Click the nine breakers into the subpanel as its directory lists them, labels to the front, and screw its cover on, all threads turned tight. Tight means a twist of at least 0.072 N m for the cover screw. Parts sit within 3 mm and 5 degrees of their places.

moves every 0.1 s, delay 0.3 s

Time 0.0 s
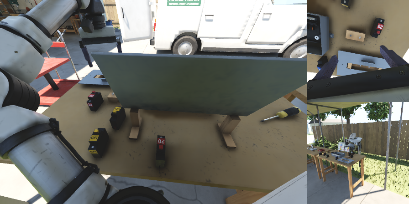C542 R451548364500600500406500467110e431531286 E480541

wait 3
R500501500e498498499
Re496496498
Re495495498
Re495494498
Re495493498
Re494492498
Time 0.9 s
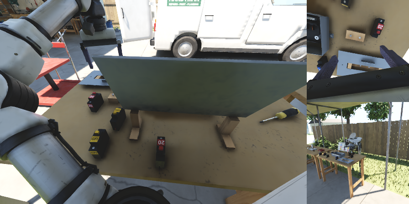C542 R451550364500600500406500467110e430532286 E480541

Re493492498
Re493491497
Re493490497
Re492489497
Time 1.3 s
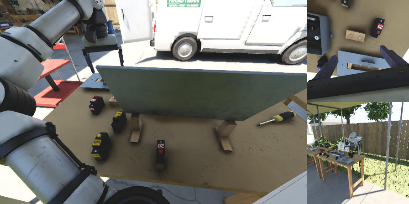C542 R451555364500600500406500467110e428535285 E480541

Re492488497
Re493488497
Re493489497
Re493489498
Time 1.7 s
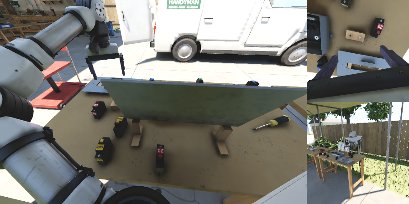C542 R451563364500600500406500467110e425539284 E480541

Re493488498
Re493488498
Re494487498
Re494488498
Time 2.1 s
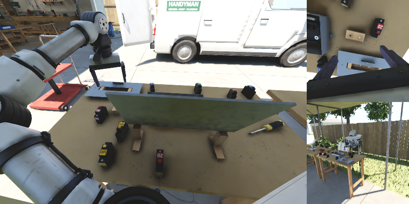C542 R451572364500600500406500467110e422542283 E480541

Re494488498
Re495488498
Re495489499
Re495489499
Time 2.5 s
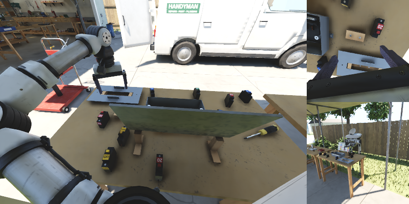C542 R451582364500600500406500467110e419547282 E480541

Re495488499
Re496488499
Re497489499
Re497491499
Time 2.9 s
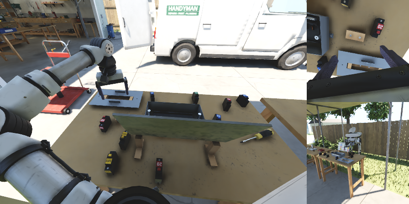C542 R451591364500600500406500467110e417551282 E480541

R500499500e497493499
Re498493500
Re498494500
hold
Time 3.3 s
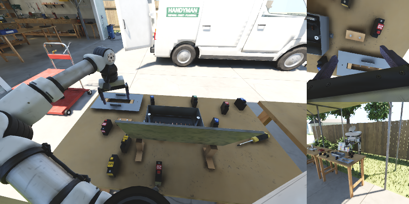C542 R451599364500600500406500467110e416554281 E480541

hold
Re500498500
hold
hold
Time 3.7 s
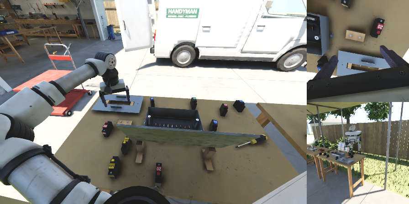C542 R451602364500600500406500467110e415555281 E480541

hold
hold
B499502501
B496507502
R500499499 B491515505
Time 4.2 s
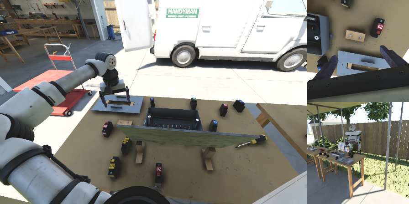C542 R451603364500600500406500467110e415556281 E480541

B486523508
B482530510
B480535511
B478538512
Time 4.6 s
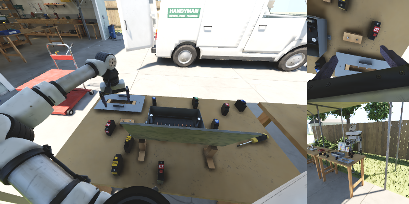C542 R451603364500600500406500467110e416555282 E480541

B478538513
B478537513
B481533511
B484527509
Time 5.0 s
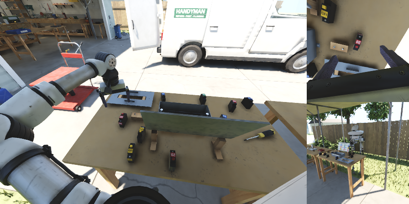C542 R451603364500600500406500467110e417555283 E480541

B488520507
B492512504
hold
hold
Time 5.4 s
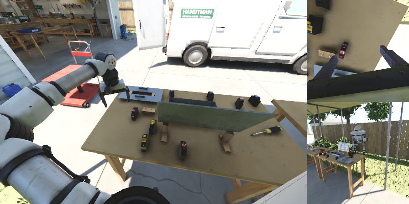C541 R452603364500600500406500467110e416556283 E480541

hold
hold
hold
hold
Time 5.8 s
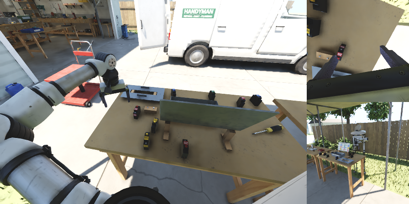C542 R451603364500600500406500467110e415555281 E480541

hold
R507505486500494500500
R515511471500488499500
R522516457501479499500
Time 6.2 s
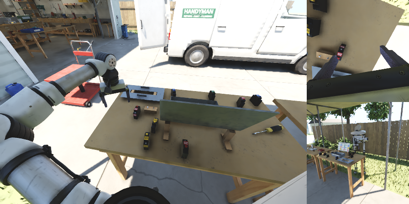C542 R451603364500600500406500467110e415555281 E480541

R527519450501470498500
R530520446501464498500
R532519447501461498500
R538518451501461498500e498491479
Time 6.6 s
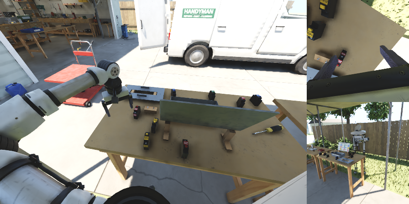C542 R458608350501600501416501446110e412555274 E480541

R544517456501464498500e499500494
R552514465501470499500e504497514
R558511473501478499500e510499535
R562507481500488499500e516503553
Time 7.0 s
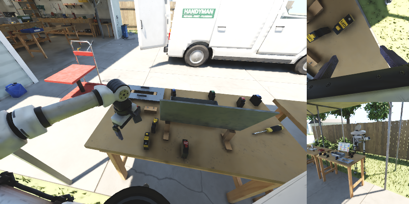C542 R473616329501600504457504410110e409552261 E480541

R565505487e526498563
R565504491e535503570
R565504491500500500500e543506571
R565504492
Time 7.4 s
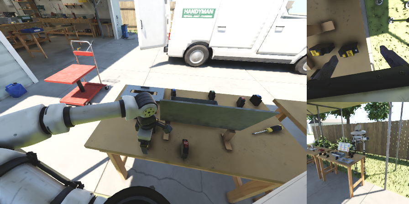C542 R497620318501600506482506402110e413552274 E480541

R561503492
R549502493e547509544
R535502495e532517532
R518501498e517511516
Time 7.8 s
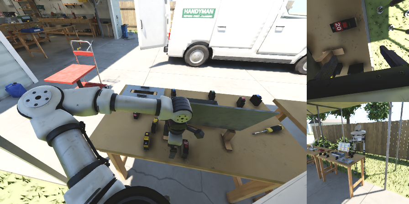C542 R524622314500600506482506402110e431552303 E480541

R506500500
hold
R500500500
R500502501
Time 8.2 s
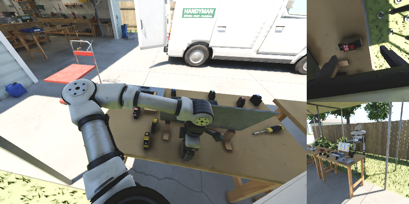C542 R537623312501600506482506402110e447555316 E480541

R503512505
R506523509500499500500
R506531510
R504533508
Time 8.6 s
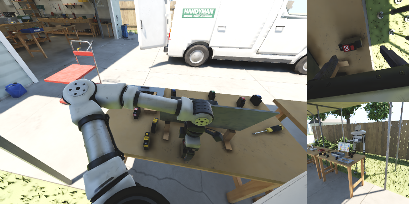C542 R537623312501600506482506402110e447555317 E480541

R502530504
R500525502
R500514501
hold
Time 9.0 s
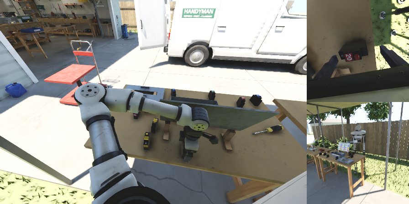C542 R539636316501600506483506402110e450560320 E480541

R500500500
hold
R500500500500500500460
R500500500500500500460
R500500500500500500460
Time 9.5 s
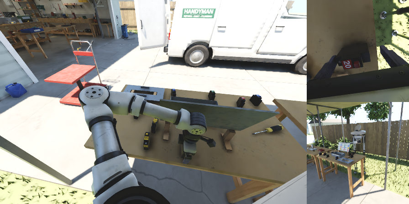C542 R539641316501600506483506402110e451564321 E480541

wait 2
R500500500500500500460
R500500500500500500460
R500500500500500500490
R500497499500500500490
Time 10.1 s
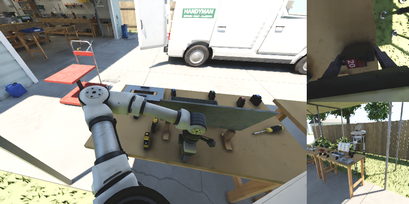C542 R539641316501600506483506402077e451564321 E480541

R498484497500500500490
R496469494
R491456492
R483452492
R467462497
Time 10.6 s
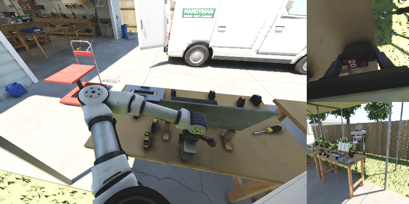C542 R539639316501600506483506402076e450562321 E480541

R451476503
R440487507e443513450
R438493508e446518445
R438496509
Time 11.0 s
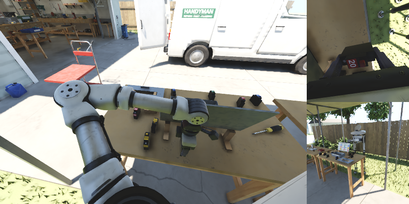C542 R531621313501600506483506402076e440554312 E480541

R437497509
R437496510
R438496512
R442496521
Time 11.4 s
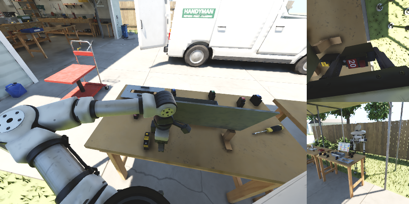C542 R506617317501600506483506402076e418560289 E480541

R450496533499500501500
R469496548498500501500
R489497559498501501500
R504498565499501501500
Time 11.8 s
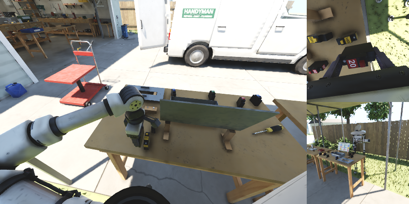C542 R480615323501600506483506402076e407567266 E480541

R510498566499501501500
R515498566499500501500
R521498564499500501500
R532498558
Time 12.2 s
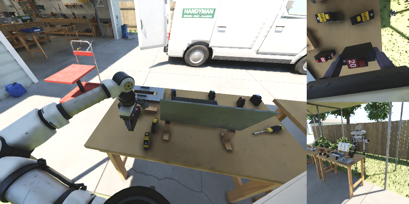C542 R473614345501600502482502402076e411566278 E480541

R542498551500501500500
R552499540
R559500531
R564500524
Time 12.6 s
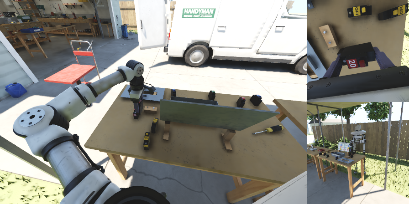C542 R482613370500600500482500402076e425565301 E480541

R566500519
R566501516
R565501516
R564500516
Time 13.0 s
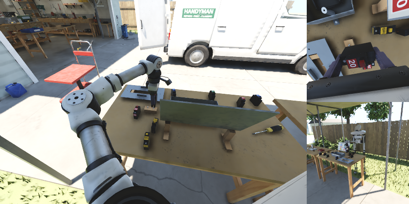C542 R505612384500600499481499402076e444564318 E480541

R560501514
R545507510
R527512506
R512510503
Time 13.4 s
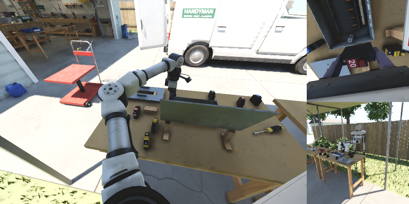C542 R532612391500600499481499402076e467564328 E480541

hold
hold
hold
R499502499501500500500
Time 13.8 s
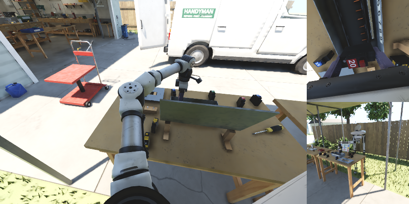C542 R546616393500600500481500402076e480566332 E480541

R498507498502500500500
R498515498
R499522499
R500526500
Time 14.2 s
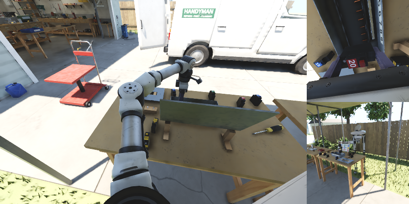C542 R546617393500600501481501402076e479566332 E480541

R500525500
R500522500
R500521500
R500520500
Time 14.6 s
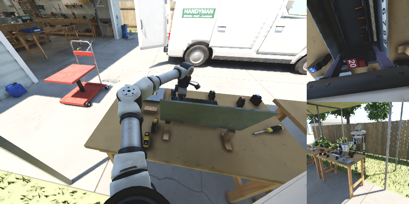C542 R545626393500600502481502402076e477570332 E480541

R500519500
R500518500
R500516500
R500514500
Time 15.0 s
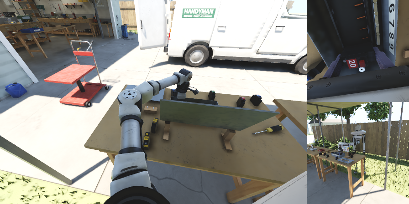C542 R545635393500600502481502402076e477574332 E480541

R500512500500500500500
R499503500
R499496500
R499494500
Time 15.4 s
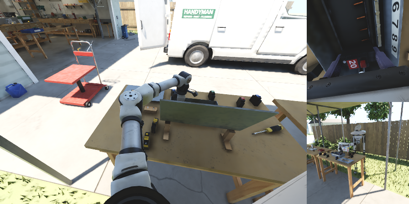C541 R545638393500600502481502402076e477577333 E480541

hold
hold
R500494500501499500520
hold
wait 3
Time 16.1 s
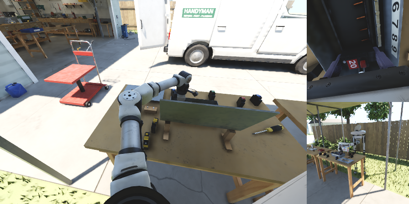C542 R545638393500600502481502402076e476576332 E480541

R500501501500500500500
R500493501
R500479500
R499462498
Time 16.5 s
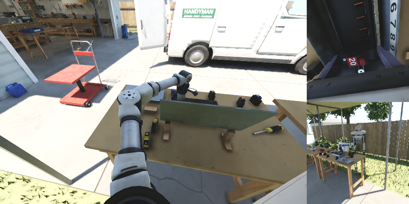C542 R545636393500600502482502402096e476575332 E480541

R495451496
R488447491499498500500e489477494
R479449485498495500500
R474457482498494500500
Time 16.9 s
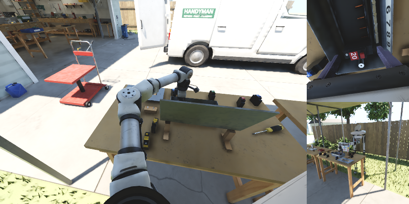C542 R545628393500600502482502402096e476571332 E480541

R476466482499496501500
R483478487499497501500
R492490494
hold
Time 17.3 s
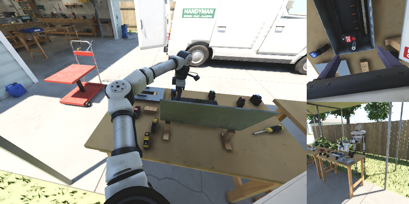C542 R537607387501600501487501401096e469561328 E480541

hold
hold
hold
R484503499
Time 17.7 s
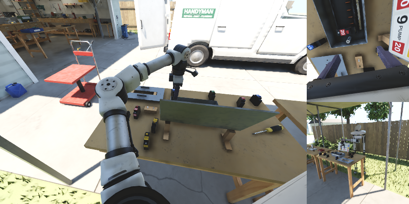C542 R533601384500600500490500401096e465558326 E480541

R466505498
R448508497
R440509496
R436510495
R436510492
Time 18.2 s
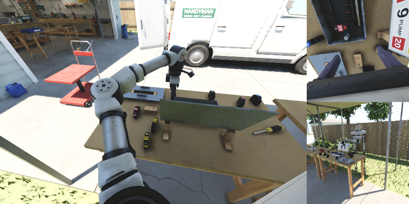C542 R526602384499600500490500401096e459559324 E480541

R438512484
R442513474
R452513461
R462513450
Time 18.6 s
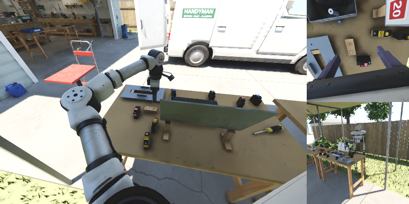C542 R500606382500600500490500401096e440561314 E480541

R474513442
R483512438e468512452
R491513436e473512453
R500514438499500499500e479510457
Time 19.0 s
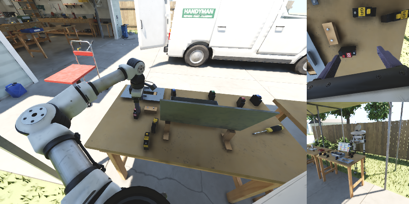C542 R479612366500600501490501401096e422564296 E480541

R519515448
R537515461
R541513479
R533508492
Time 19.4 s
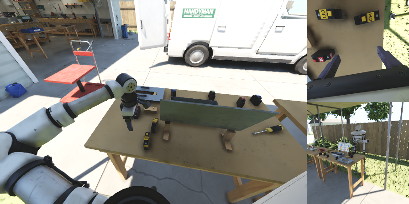C542 R474618340500600501490501401096e410569276 E480541

R519504499
R507501500
hold
hold
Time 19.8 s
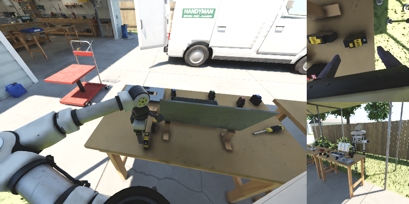C542 R488623329500600500490500401096e411569281 E480541

R501511501
R502524503
R502532503
R502533502
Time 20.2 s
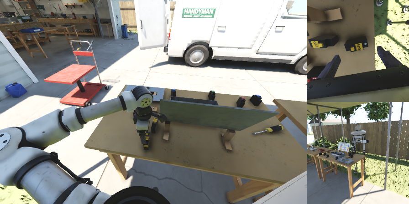C542 R490623330500600500490500401096e412569282 E480541

R501530501
R500523500
R500513500
hold
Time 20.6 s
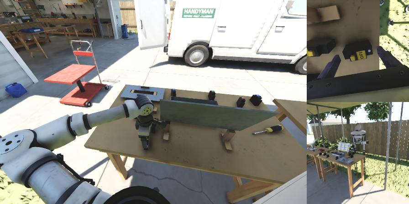C542 R491636330500600500490500401096e412574284 E480541

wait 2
R500500500500500500460
R500500500500500500460
R500500500500500500460
R500500500500500500460
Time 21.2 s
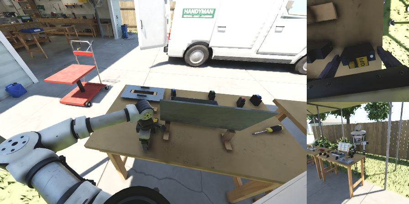C542 R491641330500600500490500401096e412577284 E480541

R500500500500500500460
R500500500500500500490
R499492499500500500490
R498477498500500500490
